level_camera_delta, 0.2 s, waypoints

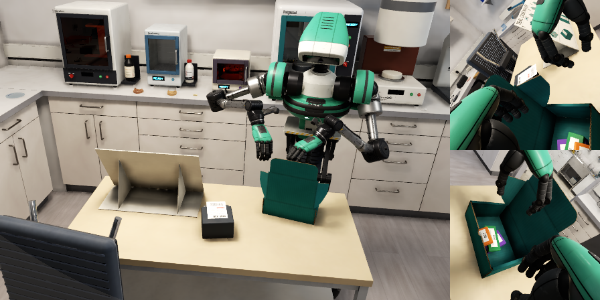R 194 782 1524, 0 100 -2, 36 -2 -93, 27, tips 15 26 125, 21 67 126, 4 68 126, -13 68 122, -28 72 109. L 321 770 1420, -15 98 -13, 93 18 32, 63, tips 15 -7 124, 21 -85 125, 4 -86 126, -12 -86 122, -27 -88 109. Base. Camera 1818, 1 45 89, 100 -3 0

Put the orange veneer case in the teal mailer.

R545542480492521499492t500504499i500497499m500498500r500498500l500497500 L502444485496472509501t500500500i500500500m500499500r500500500l500500500 B500500500
